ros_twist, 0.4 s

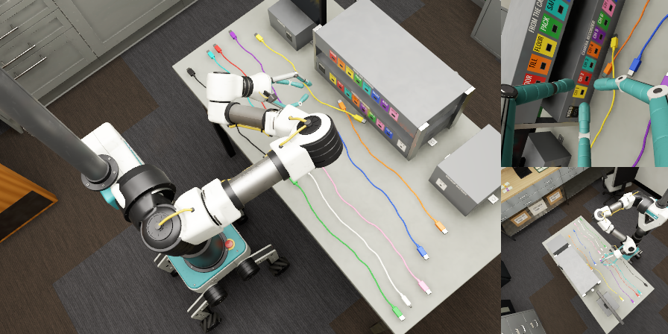R 576 3 173, 76 -26 -59, -56 19 -81, 29, tips 0 -21 200, 18 10 199, -18 10 199. Base. Camera 144 -611 1428, 11 38 -92, 79 -60 -15

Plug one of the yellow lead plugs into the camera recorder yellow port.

twist: {linear: {x: 0.125, y: -0.153, z: -0.166}, angular: {x: 0.01, y: -0.01, z: -0.56}}
gripper: {position: 0.030}
thumb: {thumb_x: 0.000, thumb_y: 0.000, thumb_z: 0.000}
index: {index_x: 0.000, index_y: 0.000, index_z: 0.000}
middle: {middle_x: 0.000, middle_y: 0.000, middle_z: 0.000}
cmd_vel: {linear: {x: 0.000, y: 0.000}, angular: {z: 0.000}}
